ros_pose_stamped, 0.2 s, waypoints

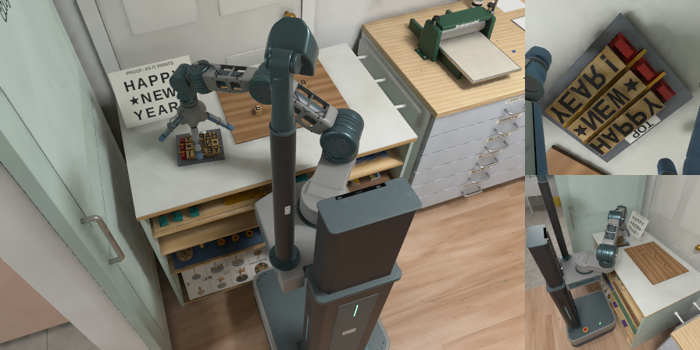R 500 300 67, 0 0 -100, 99 -13 0, 160, tips 0 -94 157, 124 0 138, 0 94 158, -124 0 138. Base. Camera -624 350 1206, 60 -15 -78, -30 -95 -5
pose: {position: {x: 0.5001, y: 0.3005, z: 0.0667}, orientation: {x: 0.751, y: 0.660, z: 0.000, w: 0.001}}
gripper: {position: 0.1604}
thumb: {thumb_x: 0.0000, thumb_y: -0.0936, thumb_z: 0.1575}
index: {index_x: 0.1241, index_y: 0.0000, index_z: 0.1379}
middle: {middle_x: 0.0000, middle_y: 0.0935, middle_z: 0.1575}
ring: {ring_x: -0.1239, ring_y: 0.0000, ring_z: 0.1382}
base: {forward: 0.0000, left: 0.0000, turn_left: 0.000}

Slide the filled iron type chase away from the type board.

pose: {position: {x: 0.4992, y: 0.3004, z: 0.0476}, orientation: {x: 0.751, y: 0.660, z: 0.000, w: 0.001}}
thumb: {thumb_x: 0.0000, thumb_y: -0.0939, thumb_z: 0.1574}
index: {index_x: 0.1244, index_y: 0.0000, index_z: 0.1377}
middle: {middle_x: 0.0000, middle_y: 0.0934, middle_z: 0.1576}
ring: {ring_x: -0.1242, ring_y: 0.0000, ring_z: 0.1379}
